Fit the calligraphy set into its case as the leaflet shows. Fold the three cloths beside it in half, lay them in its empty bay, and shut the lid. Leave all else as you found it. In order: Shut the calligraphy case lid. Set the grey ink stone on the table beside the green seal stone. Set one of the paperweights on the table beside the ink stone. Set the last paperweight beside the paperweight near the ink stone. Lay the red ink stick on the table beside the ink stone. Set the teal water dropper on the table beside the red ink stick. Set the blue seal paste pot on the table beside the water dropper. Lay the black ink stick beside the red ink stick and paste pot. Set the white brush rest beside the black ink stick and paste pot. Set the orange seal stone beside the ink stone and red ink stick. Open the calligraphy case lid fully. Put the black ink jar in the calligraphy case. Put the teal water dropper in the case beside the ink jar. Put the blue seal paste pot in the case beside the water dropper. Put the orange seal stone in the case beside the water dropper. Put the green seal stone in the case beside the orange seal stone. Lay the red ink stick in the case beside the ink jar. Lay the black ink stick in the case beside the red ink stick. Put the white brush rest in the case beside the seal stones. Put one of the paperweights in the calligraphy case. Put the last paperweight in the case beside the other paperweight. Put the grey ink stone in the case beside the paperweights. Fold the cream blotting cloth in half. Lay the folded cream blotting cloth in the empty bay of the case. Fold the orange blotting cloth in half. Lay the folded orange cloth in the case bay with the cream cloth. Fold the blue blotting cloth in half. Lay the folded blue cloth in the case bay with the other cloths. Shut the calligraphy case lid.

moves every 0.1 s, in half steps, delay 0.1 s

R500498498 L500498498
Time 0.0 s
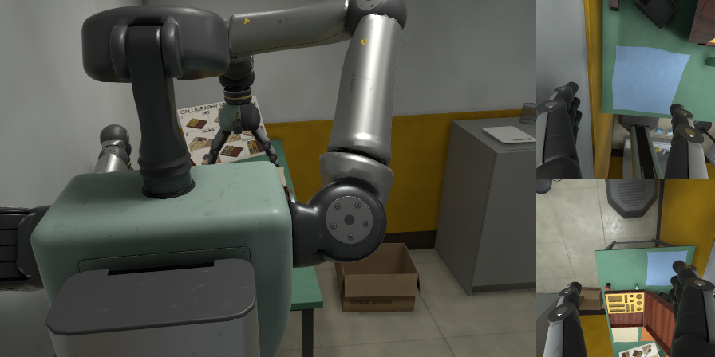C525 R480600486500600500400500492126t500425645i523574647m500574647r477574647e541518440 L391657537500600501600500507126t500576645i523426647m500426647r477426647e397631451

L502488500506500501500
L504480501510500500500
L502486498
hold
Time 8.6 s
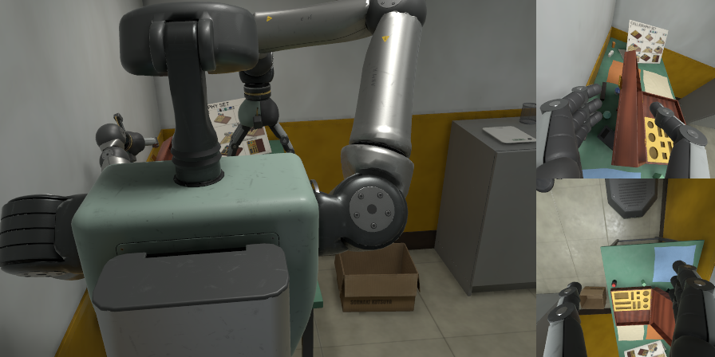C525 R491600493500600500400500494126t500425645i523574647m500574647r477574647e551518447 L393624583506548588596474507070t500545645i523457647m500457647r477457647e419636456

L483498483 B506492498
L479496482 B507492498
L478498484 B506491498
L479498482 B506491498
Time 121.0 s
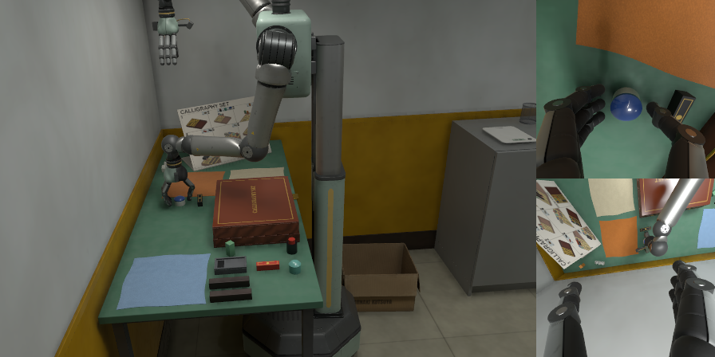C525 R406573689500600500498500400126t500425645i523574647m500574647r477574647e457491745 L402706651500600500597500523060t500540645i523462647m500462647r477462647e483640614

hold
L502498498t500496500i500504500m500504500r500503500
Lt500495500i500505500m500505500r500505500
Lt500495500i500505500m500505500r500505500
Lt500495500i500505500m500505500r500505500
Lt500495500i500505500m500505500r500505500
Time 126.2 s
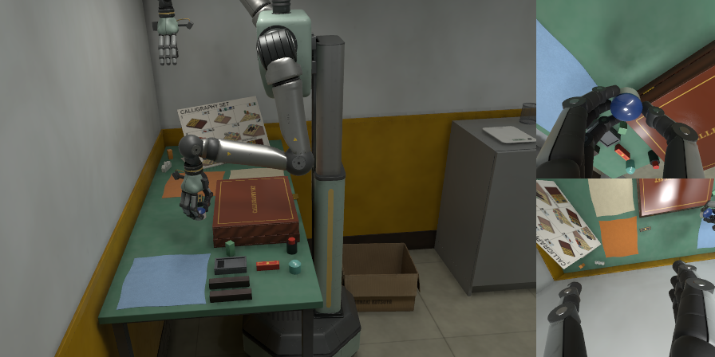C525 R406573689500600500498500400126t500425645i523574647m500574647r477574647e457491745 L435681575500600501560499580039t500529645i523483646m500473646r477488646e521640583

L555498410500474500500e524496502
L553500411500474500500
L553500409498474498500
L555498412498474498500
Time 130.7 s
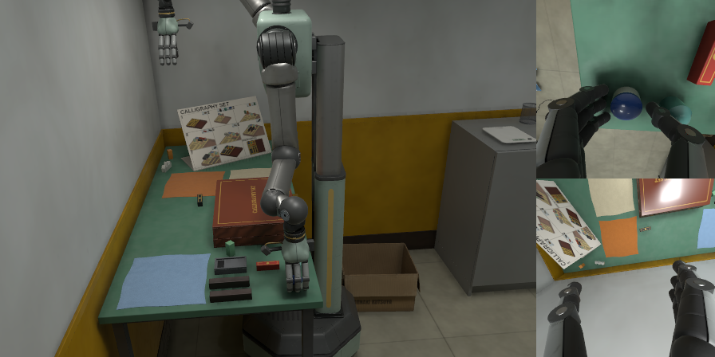C525 R406573689500600500498500400126t500425645i523574647m500574647r477574647e457491745 L510706514500600501495499600057t500539645i523466647m500464647r477467646e510643597

Lm500502500
Lt500497500
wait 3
L502484502
L502470502
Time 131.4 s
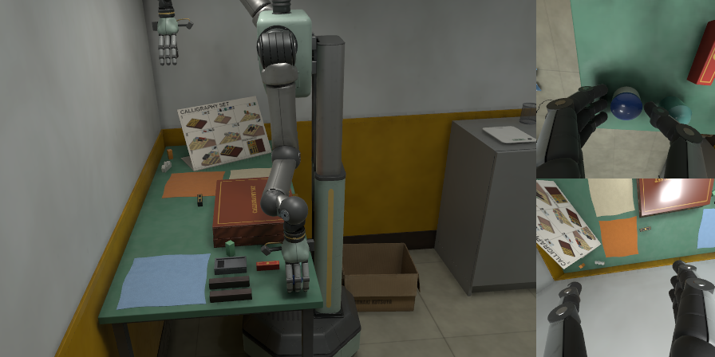C525 R406573689500600500498500400126t500425645i523574647m500574647r477574647e457491745 L510706514500600501495499600053t500536645i523466647m500466647r477466646e511643597

L502456502
L496444501
L478440509500502502500e565488488
L463444518500506502500e558486489
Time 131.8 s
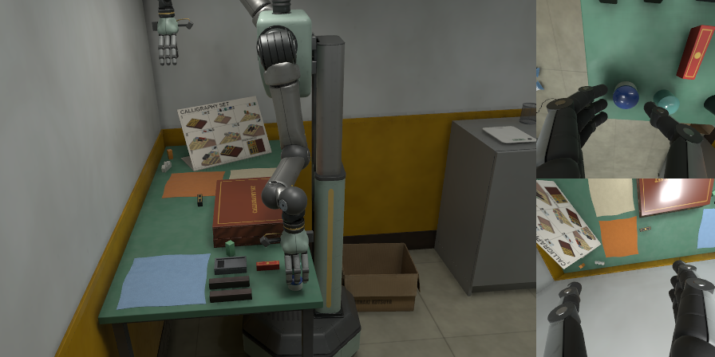C525 R406573689500600500498500400126t500425645i523574647m500574647r477574647e457491745 L509695514501600500495500600053t500536645i523466647m500466647r477466646e523642596

L473468516e533492495
L491488507e509498497
Le498500500
hold
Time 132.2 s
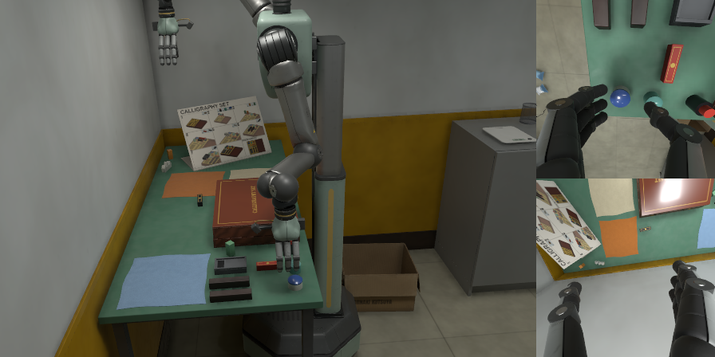C525 R406573689500600500498500400126t500425645i523574647m500574647r477574647e457491745 L504689516500600500498500600053t500536645i523466647m500466647r477466646e528640595

hold
L504500501
L482494509500504500500t500496500i500503500m500504500r500503500
L443484525500510500500t500493500i500507500m500507500r500507500
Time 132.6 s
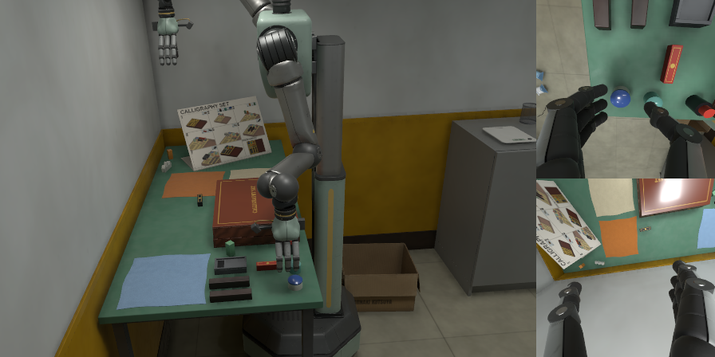C525 R406573689500600500498500400126t500425645i523574647m500574647r477574647e457491745 L504689516500600500498500600053t500536645i523466647m500466647r477466646e528640595

L415478537500514500500t500490500i500510500m500510500r500510500
L406476540500516500500t500497499i500501500m500501500r500501500
L408478540500516500500t500492498i500504499m500504499r500503499
L408478540500514502500t500498500i500502500m500502500r500502500
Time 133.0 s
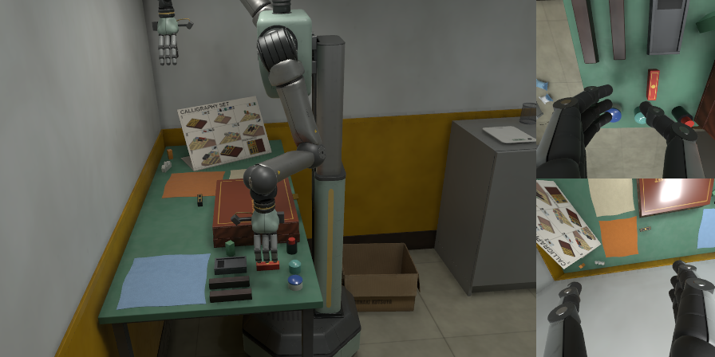C525 R406573689500600500498500400126t500425645i523574647m500574647r477574647e457491745 L488686523501600500507500600038t500529645i523473647m500473647r477473646e531639593

L410476542500516502500t500499500i500501500m500501500r500501500
L417478547500518502500t500495499i500503500m500503500r500503500e491498466
L427484563502522502500t500500501i500501500m500501500r500500501
L445492578502526502500t500500501
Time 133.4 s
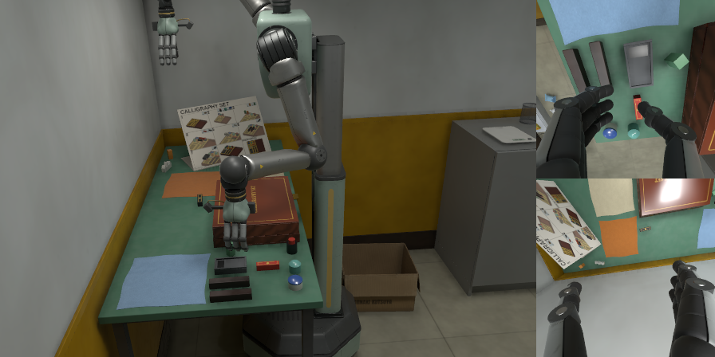C525 R406573689500600500498500400126t500425645i523574647m500574647r477574647e457491745 L468681532501600499520500598034t500526644i523474646m500475646r477474646e531638587

L457496590500528502500t500495499i500503499m500503499r500503499
L460498597500530502500t500499500i500501500m500501500r500502500
L462498599502532500500t500497499i500501500m500501500r500502499
L462498595502530500500t500494499i500503500m500503500r500503500
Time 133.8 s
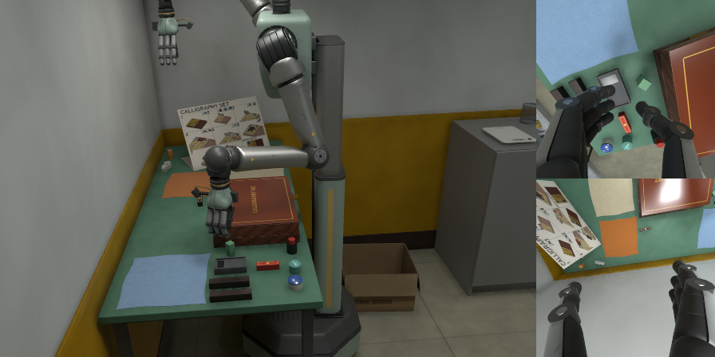C525 R406573689500600500498500400126t500425645i523574647m500574647r477574647e457491745 L457680551500600499540501592029t500523644i523477646m500477646r477476646e533638587

L460498595502530502500t500501500i500500501m500500501r500501500e492498485
L460498595502532502500t500502501e485500481
L460498597502532500500m500499500e476504484
L462498595502530500500
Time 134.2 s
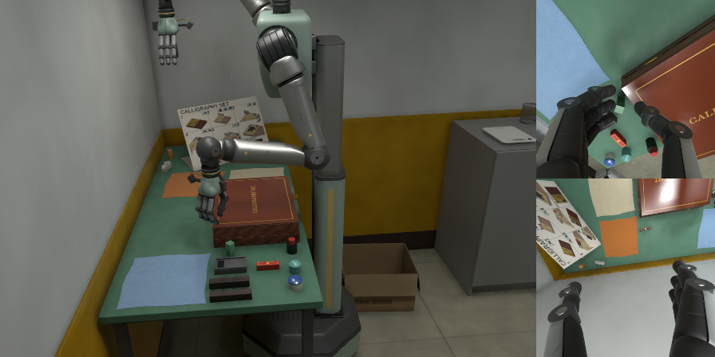C525 R406573689500600500498500400126t500425645i523574647m500574647r477574647e457490745 L447680574500600499563500578028t500523644i523477647m500477647r477478646e531637582

L462498597502530500500
L460498597502530500500t500501500
L460498599502532500500
L460500597502532502500
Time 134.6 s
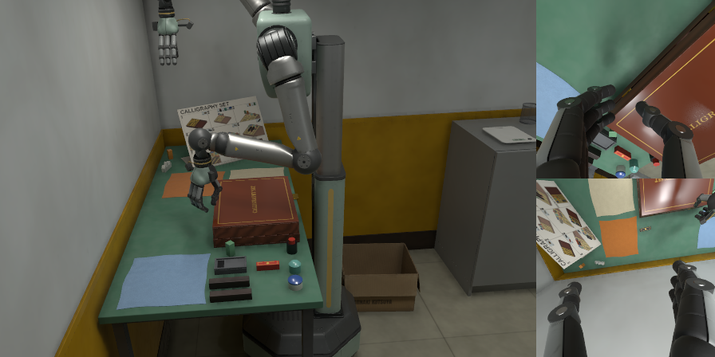C525 R406573689500600500498500400126t500425645i523574647m500574647r477574647e457490745 L439680593501600499577500563029t500524645i523477647m500477646r477478646e524639580

L462498595502530502500
L462498597502530500500
L462500597502530500500
L464502597502530500500
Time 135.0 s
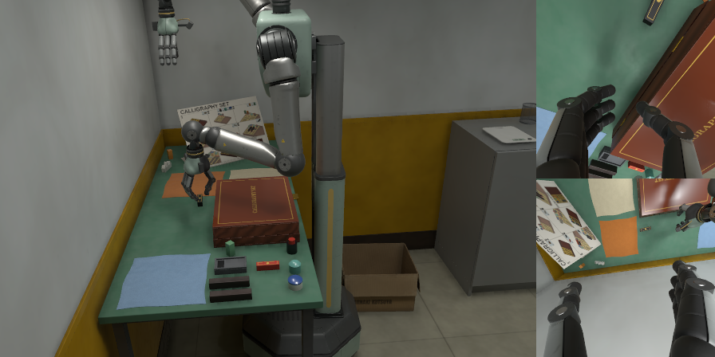C525 R406573689500600500498500400126t500425645i523574647m500574647r477574647e457490745 L430680614500600499590500543030t500524645i523477647m500477646r477478646e511641583

L472508597502528500500
L485522593502524500500
L495532590502520502500
L501534583502518502500
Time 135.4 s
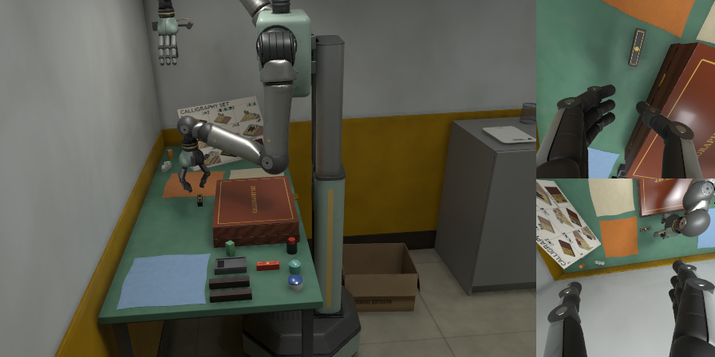C525 R406573689500600500498500400126t500425645i523574647m500574647r477574647e457490745 L423683635501600499597499523030t500524645i523477647m500477646r477478646e499643593

L503528567502514500500
L503520545502510500500
L501514531
L501508516500504500500
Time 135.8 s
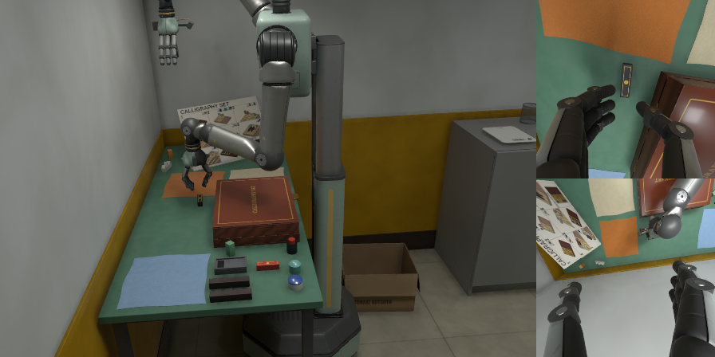C525 R406573689500600500498500400126t500425645i523574647m500574647r477574647e457490745 L423690651500600500599500512030t500524645i523477647m500477646r477478646e496643601

L502502511
hold
hold
hold
